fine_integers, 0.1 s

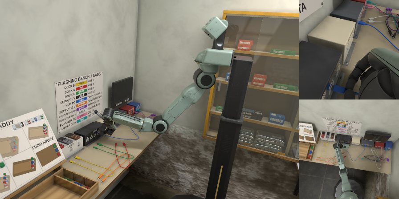R 723 112 34, 43 12 -89, -12 -98 -19, 0, tips 22 46 129, 26 63 131, 8 53 79, -14 51 70. Base. Camera -81 1369 817, 33 -89 -31, -93 -37 7
72327,11181,3421,-29020,2329,-6518,0,2183,4551,12871,2631,6338,13114,850,5331,7855,-1364,5101,6958,0,0,0

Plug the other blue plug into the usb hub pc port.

72807,11224,3457,-28992,2305,-6571,0,2338,5431,12389,2724,5411,12533,849,5403,7721,-1361,5115,6826,-11,0,0
